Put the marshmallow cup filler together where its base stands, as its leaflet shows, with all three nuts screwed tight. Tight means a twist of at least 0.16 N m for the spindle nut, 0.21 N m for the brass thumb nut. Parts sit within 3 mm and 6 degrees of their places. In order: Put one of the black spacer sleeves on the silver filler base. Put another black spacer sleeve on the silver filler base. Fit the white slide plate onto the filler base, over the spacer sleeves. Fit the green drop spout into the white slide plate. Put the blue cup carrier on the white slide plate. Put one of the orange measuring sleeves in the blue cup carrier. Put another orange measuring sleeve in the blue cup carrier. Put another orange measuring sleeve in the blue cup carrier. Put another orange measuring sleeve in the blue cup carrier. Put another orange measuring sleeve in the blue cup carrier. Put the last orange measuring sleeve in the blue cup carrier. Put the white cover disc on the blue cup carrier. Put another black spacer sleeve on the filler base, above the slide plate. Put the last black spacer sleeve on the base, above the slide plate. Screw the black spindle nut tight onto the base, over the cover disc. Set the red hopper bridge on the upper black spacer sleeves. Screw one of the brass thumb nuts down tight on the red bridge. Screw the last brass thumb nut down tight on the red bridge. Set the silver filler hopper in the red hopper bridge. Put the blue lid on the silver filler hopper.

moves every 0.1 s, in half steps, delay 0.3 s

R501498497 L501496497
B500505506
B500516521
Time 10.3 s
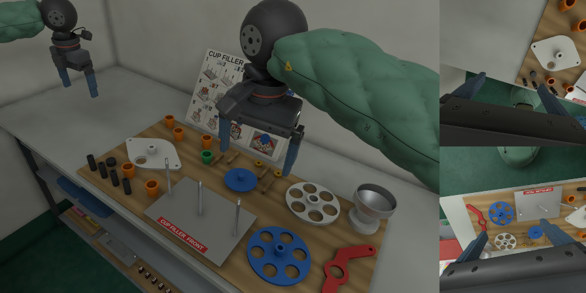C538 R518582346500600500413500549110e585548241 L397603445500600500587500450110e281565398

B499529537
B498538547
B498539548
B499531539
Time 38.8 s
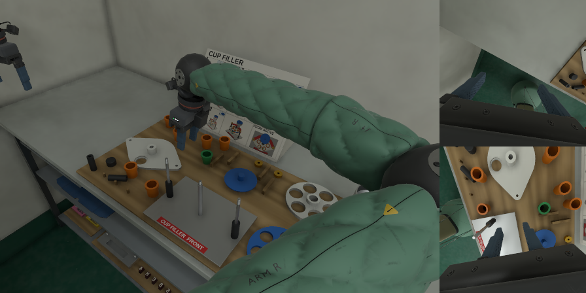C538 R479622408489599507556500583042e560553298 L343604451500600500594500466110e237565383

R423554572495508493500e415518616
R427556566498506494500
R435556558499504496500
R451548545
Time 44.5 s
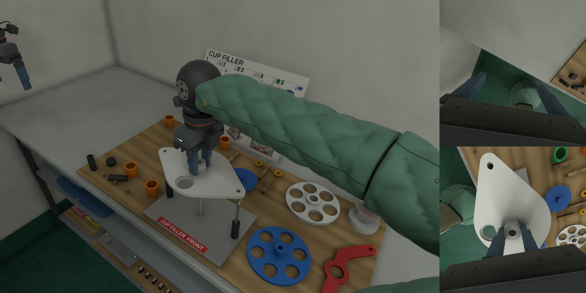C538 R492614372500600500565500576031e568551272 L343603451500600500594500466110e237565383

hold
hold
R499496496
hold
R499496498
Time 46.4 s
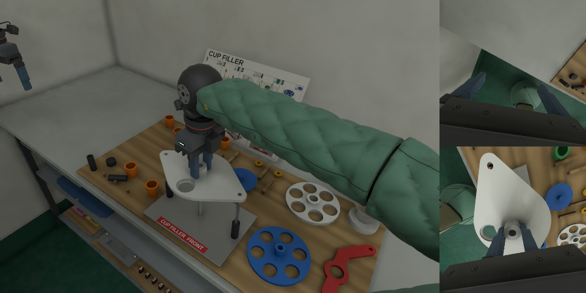C538 R493614371500600500565500576031e569552270 L343603451500600500594500466110e237565383

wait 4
R502500499
R502504499
R499506498
R499508496
R499516498
R501528497
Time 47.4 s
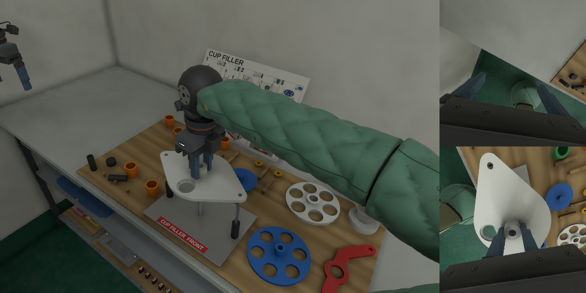C538 R493615371500600500565500576031e569552271 L343603451500600500594500466110e237565383

R501548497
R501564497503500501500e500522517
R501570497e499522520
R501560497e501524519
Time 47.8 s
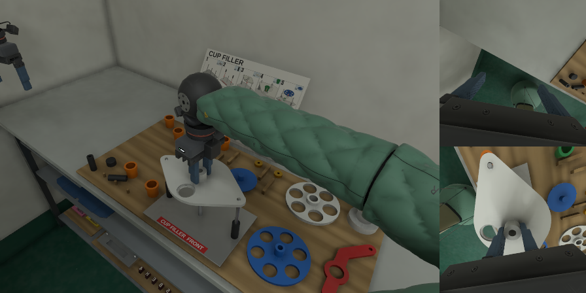C538 R493619371500600500565500576031e569554271 L343603451500600500594500466110e237565383

R499544498e499518520
R499524498
R499508496
hold
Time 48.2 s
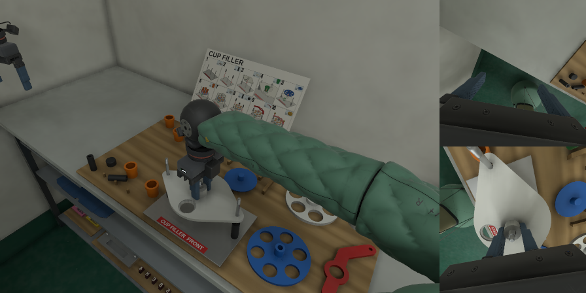C538 R493635371500600500565500576031e570559273 L343603451500600500594500466110e237565383

hold
hold
R502498499500500500510
hold
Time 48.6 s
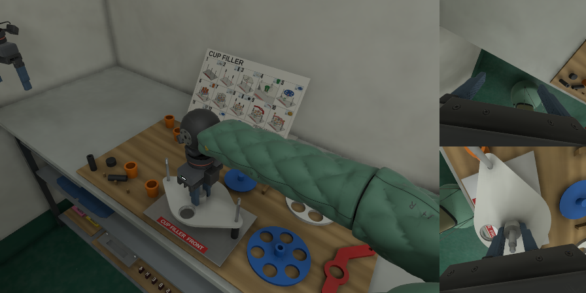C538 R493638371500600501565499576031e570560274 L343603451500600500594500466110e237566383

hold
hold
R499490496
R499476496
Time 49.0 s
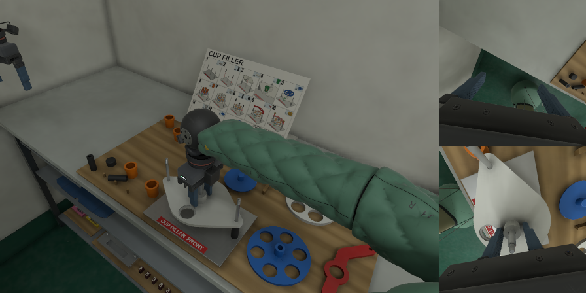C538 R493638371500600500565500576041e570560274 L343604451500600500594500466110e237566383

R500454500
R501428504500502500500
R501418514500504500503e489466511
R500424528500506500500
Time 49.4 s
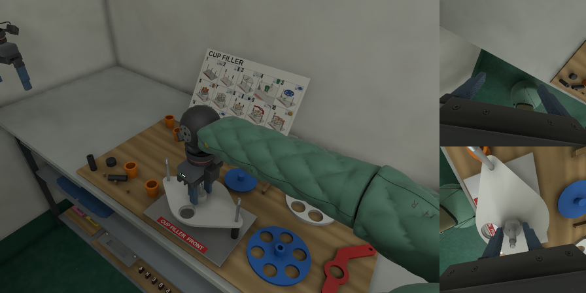C538 R493635371500600500565500576041e570560273 L343604451500600500594500466110e237566383

R501444547500510500504
R502468566500512500500
R503490585500514500503e473482578
R504514597500516500500e467488591
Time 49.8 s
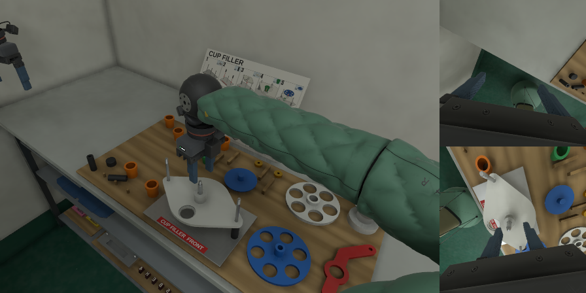C538 R493619376500600501568499574045e568553274 L343603451500600500594500466110e237565383

R505532604500520500503e465500596
R505548605500520500500e463514601
R506560601502520499503e462522599
R504568597502520499500e462530595
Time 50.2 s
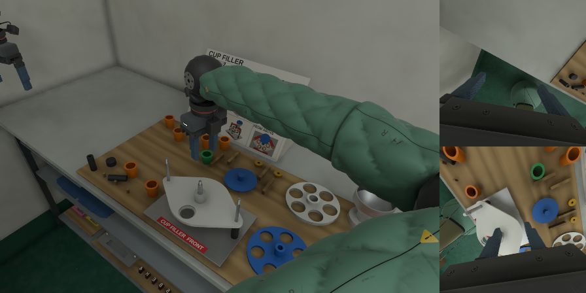C538 R493619396500600500576500565051e563549288 L343604451500600500594500466110e237565384

R504572591502518499500e461536591
R506574579502512499500e463540581
R506564558502506499500
R503544529
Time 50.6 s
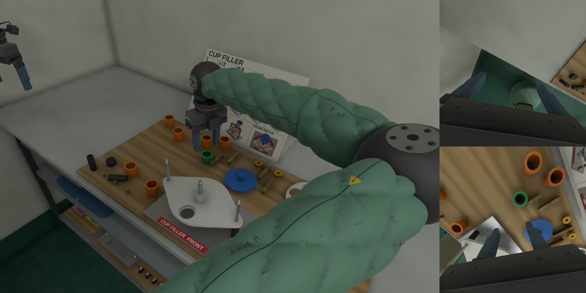C538 R494631416500600499584501555054e556553307 L343604451500600500594500466110e237565383

R502526510
R503508501
hold
hold
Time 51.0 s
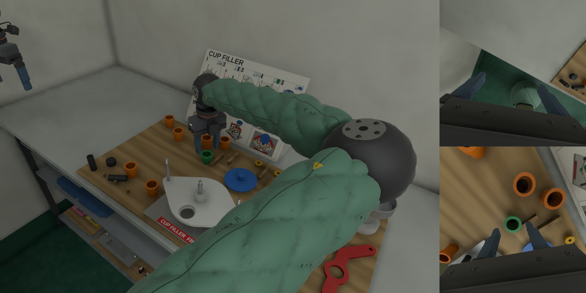C538 R495645429500600499587501550054e550559319 L343604451500600500594500466110e237565383

hold
hold
hold
R503498497
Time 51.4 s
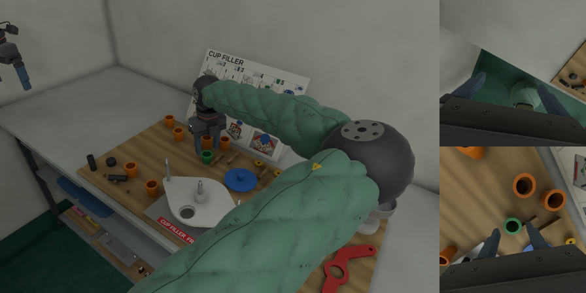C538 R495646430500600499587500550054e550560319 L343604451500600500594500466110e237566383

hold
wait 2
R500506496
R500514494503502501500
R500516496
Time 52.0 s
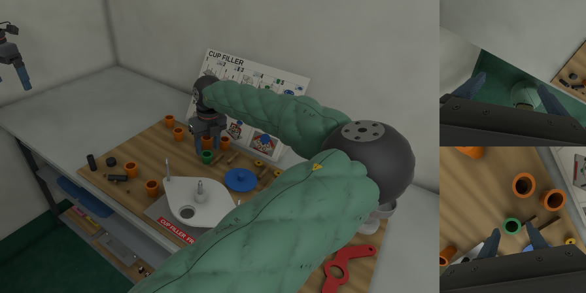C538 R495646430500600500587500550054e550560319 L343604451500600500594500466110e237565383

R500512496500500500500
hold
hold
R499496498500500500481
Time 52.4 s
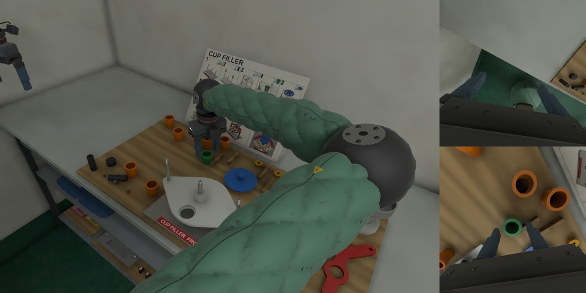C538 R495649429500600501587500549054e551561319 L343604451500600500594500466110e237566383

hold
R501498497
hold
hold
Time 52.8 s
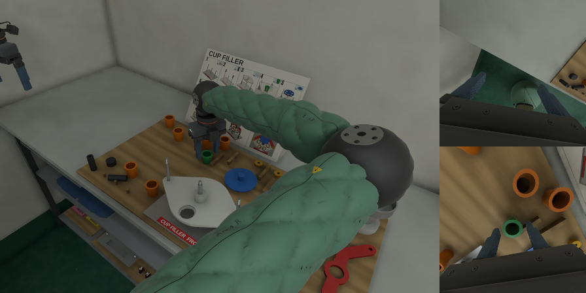C538 R495650429500600500587500549054e551561319 L343604451500600500594500466110e237566383

hold
hold
R501498497502500499495
hold
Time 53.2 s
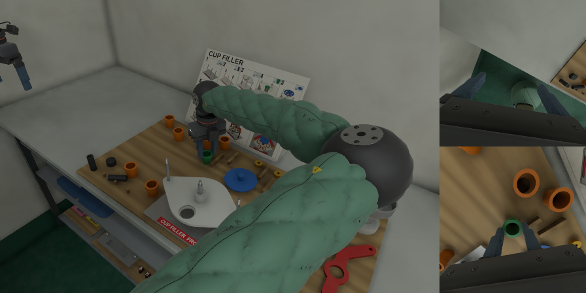C538 R495650429500600500587500549039e551561319 L343604451500600500594500466110e237566383

hold
R501486497
R501470491
R497448471500502500500
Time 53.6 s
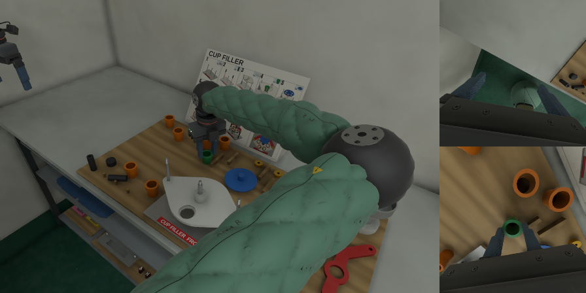C538 R495650429500600500587500549038e551561319 L343604451500600500594500466110e237566383

R492430447500504500500e512470470
R490416426500508500500e516462455
R489414412499512503500e521466444
R488420406499516503500e521470440
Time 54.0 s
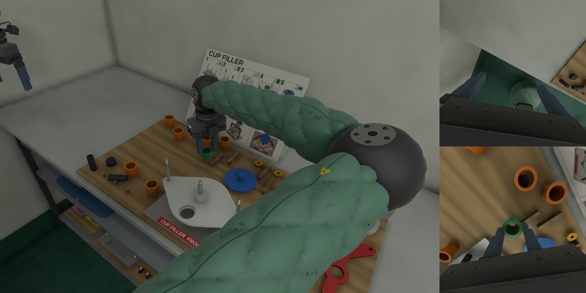C538 R494642425500600501588499548038e552559316 L343604451500600500594500466110e237566383

R488420399498518501500e522472435
R486426394498518501500e519474434
R484434390498516501500e520480432
R484446388498516501500e520488432
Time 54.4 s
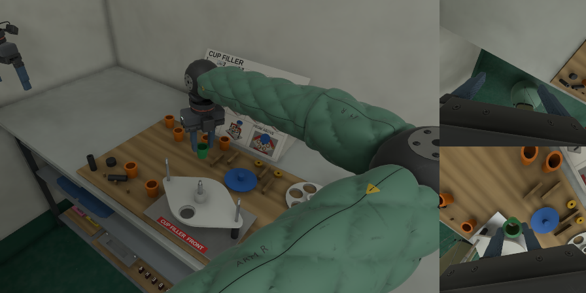C538 R492627409500600501591500541038e557550302 L343603451500600500594500466110e237565383

R485460392498516501500e519496434
R488482399498514501500e516506444
R489504412498512501500e518514452
R491530428498510501500e515520468
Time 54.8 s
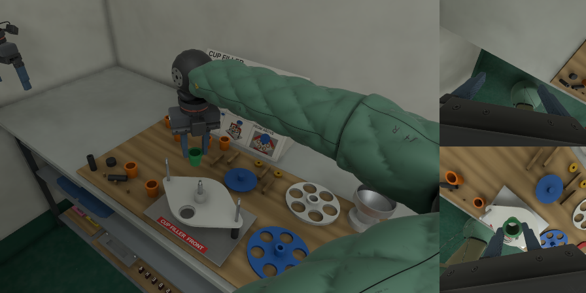C538 R488612383500600501596500528038e563545283 L343603451500600500594500466110e237565383

R494550447498508501500e513528484
R496564463498506501500e508528499
R497570477500504500500e507528508
R497554488e506522510
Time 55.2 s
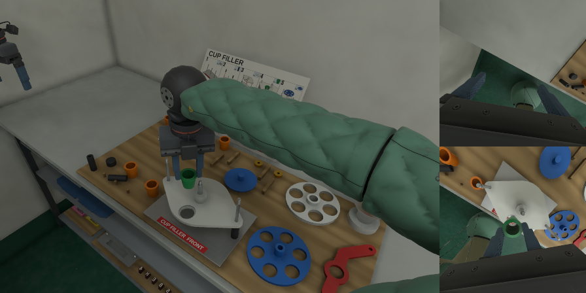C538 R485614367500600501598500520038e567547270 L343603451500600500594500466110e237565383

R500534494
R500514496
R499502498
R499498498
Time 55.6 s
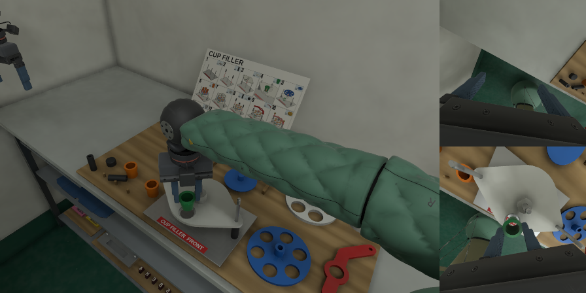C538 R485628362500600500599500517038e569552269 L343604451500600500594500466110e237565384

hold
hold
hold
hold
R499498498
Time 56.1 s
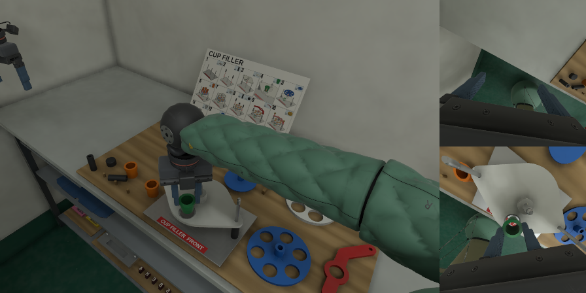C538 R485630362500600500599500517038e569553270 L343603451500600500594500466110e237565383

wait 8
R500500496
R499504492498500501500
R500506494
R500508496
R501510497
R501514497
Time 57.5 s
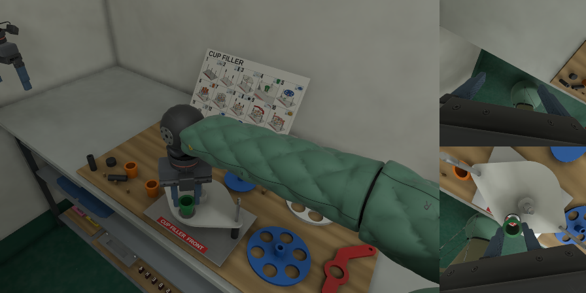C538 R484630361500600500599500517038e569554270 L343603451500600500594500466110e237565383

R501522497
R501530497
R499526498
R499516498
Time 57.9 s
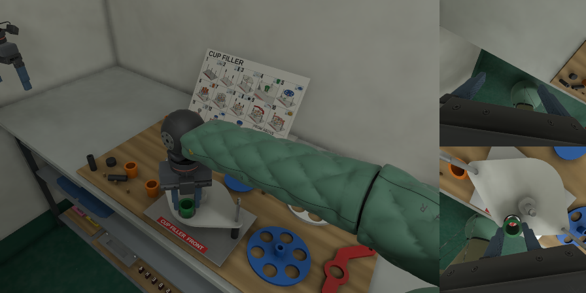C538 R485634361500600499599500517038e570555270 L343603451500600500594500466110e237565383

Re497498510
hold
hold
hold
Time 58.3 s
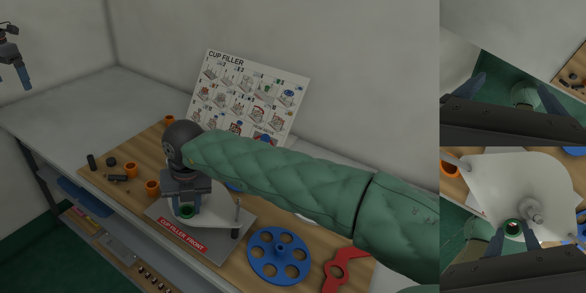C538 R484639361500600499599501517038e570557272 L343604451500600500594500466110e237565383

R501498497501500502513
hold
hold
hold
R500496500
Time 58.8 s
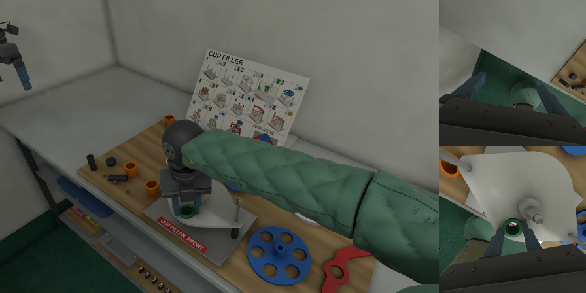C538 R484639361499600500599501517038e570557271 L343603451500600500594500466110e237566383

R500484500
R503468497
R509442494
R517422493500500500497e495476483
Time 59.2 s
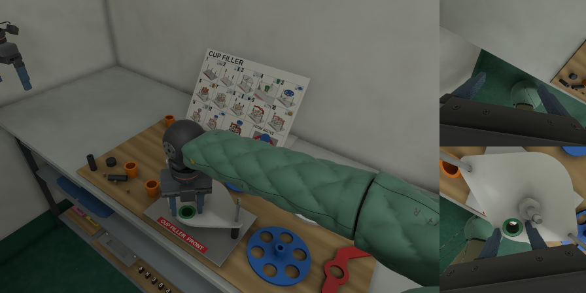C538 R484639361499600500599501517051e570557271 L343603451500600500594500466110e237566383

R532416489
R548422485
R565436480
R583450476499500498496e512520437
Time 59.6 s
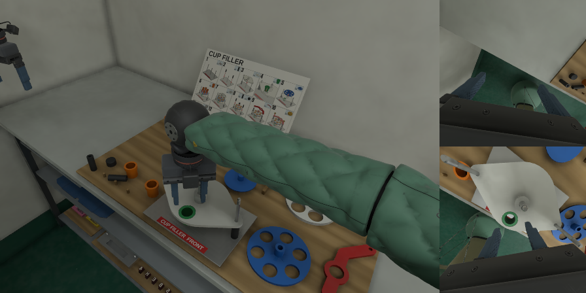C538 R487625360499600500599501517051e570554267 L343603451500600500594500466110e237566383

R594470471e513530430
R602490470e512544433
R606510469e511552431
R601530468500500500497e507552437
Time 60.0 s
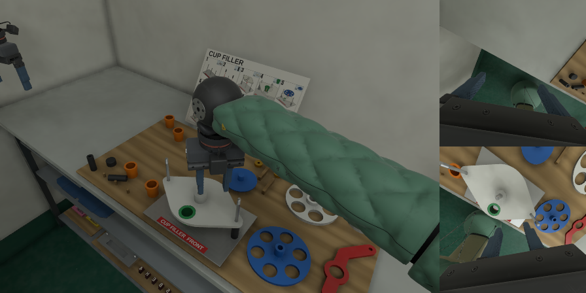C538 R502613356499600500599501517044e572556252 L343603451500600500594500466110e237565383

R598550472e506556444
R587564474e504552451
R571576478e501540465
R555584482501500497497
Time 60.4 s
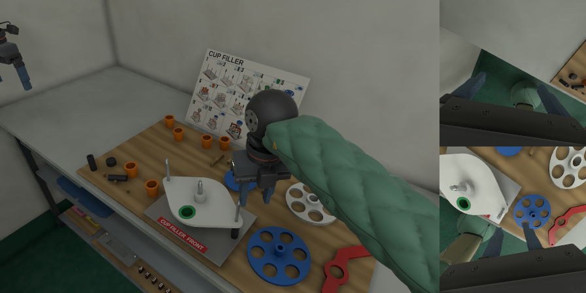C538 R525617350499600500599501517041e575567235 L343603451500600500594500466110e237566384

R538586487
R522584491
R511562496
R503538497
